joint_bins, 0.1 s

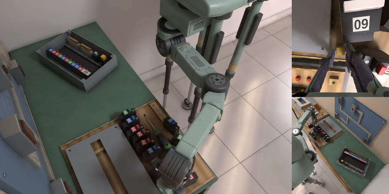R joints -85 99 85 62 84 98 108, 603 521 47, 0 0 -100, -100 -8 0, 26. Torso joints 560. Base. Camera 792 680 923, -32 -51 -80, -84 54 -1

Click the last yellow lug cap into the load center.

128 127 128 129 128 127 128 56 128 128 128 128
